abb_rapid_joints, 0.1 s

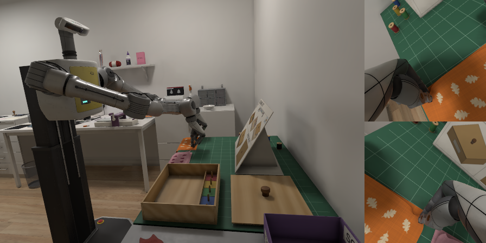R joints 71 -4 -77 57 56 -77 77, 610 204 26, -42 0 -91, 91 0 -42, 0, tips 18 47 134, 18 56 136, 7 49 68, -11 47 60. L joints 28 53 -32 95 53 -81 31, 600 420 27, -42 0 -91, -91 1 42, 0, tips 18 -46 135, 18 -56 136, 7 -48 68, -11 -47 60. Torso joints 744. Base. Camera 820 -1007 430, -21 96 -21, 98 20 -8
T_ROB_R: MoveAbsJ [71.0,-4.3,-76.8,57.3,56.1,-76.8,77.4], vmax, fine, tool0;
T_ROB_R: g_MoveTo 0.0;
T_ROB_R: Set_thumb [17.9,46.6,134.3];
T_ROB_R: Set_index [17.8,56.0,135.8];
T_ROB_R: Set_middle [6.9,48.9,67.6];
T_ROB_R: Set_ring [-10.7,46.7,60.3];
T_ROB_L: MoveAbsJ [27.6,53.4,-31.7,95.0,53.2,-81.0,30.6], vmax, fine, tool0;
T_ROB_L: g_MoveTo 0.0;
T_ROB_L: Set_thumb [17.7,-45.8,134.8];
T_ROB_L: Set_index [18.1,-55.5,135.7];
T_ROB_L: Set_middle [7.0,-48.5,68.0];
T_ROB_L: Set_ring [-10.9,-46.9,60.3];
Set_torso [743.7];
Set_base [0.0,0.0,0.0];

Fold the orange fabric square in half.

T_ROB_R: MoveAbsJ [72.2,-4.1,-78.7,57.0,58.2,-75.6,77.9], vmax, fine, tool0;
T_ROB_R: Set_thumb [15.9,39.5,132.8];
T_ROB_R: Set_index [17.3,61.5,134.8];
T_ROB_R: Set_middle [6.9,47.3,75.4];
T_ROB_R: Set_ring [-10.6,44.1,67.5];
T_ROB_L: MoveAbsJ [27.9,53.3,-31.8,94.6,53.3,-81.1,30.4], vmax, fine, tool0;
T_ROB_L: Set_thumb [16.7,-40.3,132.2];
T_ROB_L: Set_index [17.6,-61.5,134.2];
T_ROB_L: Set_middle [7.0,-46.3,75.7];
T_ROB_L: Set_ring [-10.9,-44.8,67.5];
